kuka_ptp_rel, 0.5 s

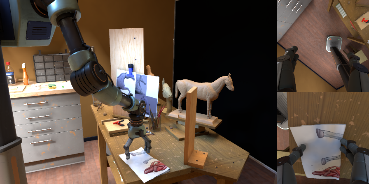R joints -20 30 80 31 -60 26, 269 -442 810, 2 -1 -100, 86 -52 2, 91, tips 0 -55 145, 12 54 147, -12 54 147. L joints 14 125 137 -55 76 -51, 314 327 1378, 0 0 -100, 0 -100 0, 126, tips 0 75 145, 12 -74 147, -12 -74 147. Torso joints 939. Camera -561 -846 1353, 87 42 -25, 43 -90 -1

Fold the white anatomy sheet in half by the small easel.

R: PTP_REL {A1 -0.39, A2 0.01, A3 0.56, A4 -0.12, A5 -0.09, A6 0.32}
R: GRIP(108.5)
R: SET_thumb({thumb_x 0.0, thumb_y -6.6, thumb_z 0.6})
R: SET_index({index_x 0.0, index_y 5.0, index_z 0.1})
R: SET_middle({middle_x 0.0, middle_y 6.3, middle_z 0.2})
